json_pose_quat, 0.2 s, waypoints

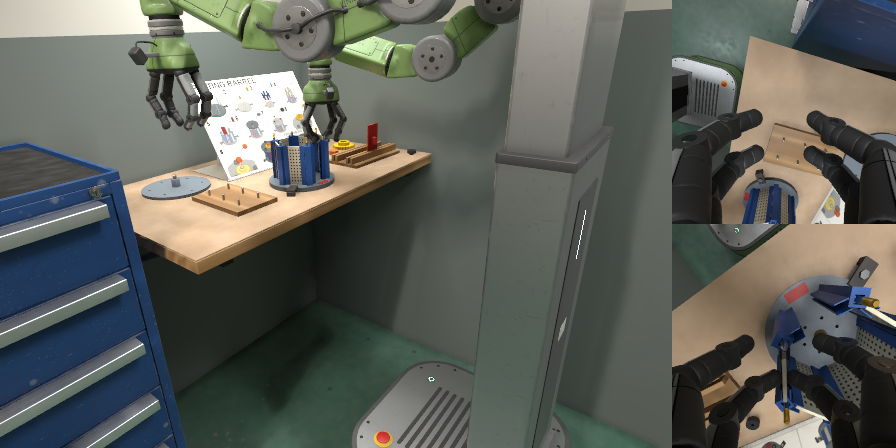R 496 -107 923, 1 1 -100, 51 86 1, 50, tips 18 -33 147, 18 33 146, -18 10 146, -18 -9 146. L 488 310 1036, -1 0 -100, 97 24 -1, 38, tips 18 27 146, 18 -27 146, -18 -26 146, -18 27 147. Base. Camera -286 790 1179, 59 -71 -40, -78 -63 -4
{"right": {"position": [0.496, -0.107, 0.923], "rotation": [0.003, 0.266, 0.964, 0.006], "gripper": 0.050, "thumb": [0.018, -0.033, 0.147], "index": [0.018, 0.033, 0.146], "middle": [-0.018, 0.010, 0.146], "ring": [-0.018, -0.009, 0.146]}, "left": {"position": [0.488, 0.310, 1.036], "rotation": [0.002, -0.617, -0.787, 0.004], "gripper": 0.038, "thumb": [0.018, 0.027, 0.146], "index": [0.018, -0.027, 0.146], "middle": [-0.018, -0.026, 0.146], "ring": [-0.018, 0.027, 0.147]}, "base": [0.000, 0.000, 0.000]}

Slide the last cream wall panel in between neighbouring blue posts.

{"right": {"position": [0.496, -0.116, 0.948], "rotation": [0.002, 0.232, 0.973, 0.006], "gripper": 0.056, "thumb": [0.018, -0.038, 0.147], "index": [0.018, 0.038, 0.146], "middle": [-0.018, 0.014, 0.146], "ring": [-0.018, -0.014, 0.146]}, "left": {"position": [0.487, 0.310, 1.036], "middle": [-0.018, -0.027, 0.146], "ring": [-0.018, 0.027, 0.146]}}
